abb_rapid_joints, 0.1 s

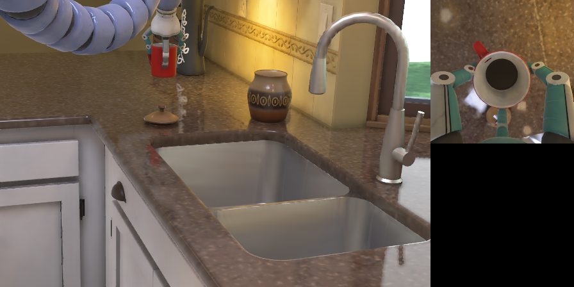R joints -21 22 13 15 24 -34 97, 984 -56 392, 35 21 -91, 6 -98 -20, 75, tips 0 -47 146, 40 23 146, -36 21 146. Torso joints 669. Camera -946 -1095 798, 87 39 -30, 42 -91 4
MoveAbsJ [-20.7,21.6,13.1,14.6,24.2,-34.1,97.3], vmax, fine, tool0;
g_MoveTo 74.5;
Set_thumb [0.0,-47.4,146.0];
Set_index [40.3,23.2,146.4];
Set_middle [-36.1,21.2,146.0];
Set_torso [668.9];

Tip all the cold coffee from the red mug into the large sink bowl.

MoveAbsJ [-17.4,20.2,13.8,16.7,28.4,-35.8,97.5], vmax, fine, tool0;
g_MoveTo 59.5;
Set_thumb [0.0,-24.8,140.9];
Set_index [9.8,1.0,134.4];
Set_middle [-8.4,7.2,135.9];
